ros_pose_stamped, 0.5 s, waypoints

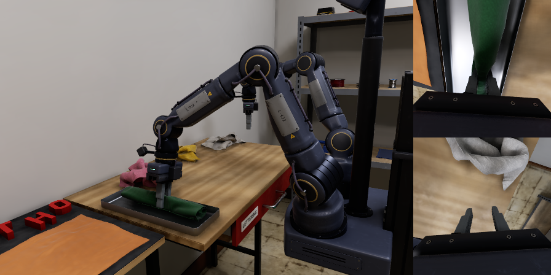R 508 -353 911, 0 0 -100, 36 -93 0, 40. L 453 379 822, 0 21 -98, 2 -98 -21, 15. Base. Camera -106 1013 1219, 52 -82 -24, -85 -53 -3
right_pose: {position: {x: 0.5083, y: -0.3529, z: 0.9112}, orientation: {x: -0.983, y: -0.182, z: 0.002, w: 0.002}}
right_gripper: {position: 0.0397}
left_pose: {position: {x: 0.4527, y: 0.3794, z: 0.8221}, orientation: {x: -0.995, y: -0.010, z: 0.000, w: 0.104}}
left_gripper: {position: 0.0155}
base: {forward: 0.0000, left: 0.0000, turn_left: 0.000}

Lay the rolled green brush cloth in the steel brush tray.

right_pose: {position: {x: 0.5084, y: -0.3527, z: 0.9114}, orientation: {x: -0.983, y: -0.182, z: 0.002, w: 0.002}}
left_pose: {position: {x: 0.4529, y: 0.3806, z: 0.8221}, orientation: {x: -0.997, y: -0.010, z: 0.002, w: 0.083}}
left_gripper: {position: 0.0295}
base: {forward: -0.0001, left: 0.0002, turn_left: 0.000}
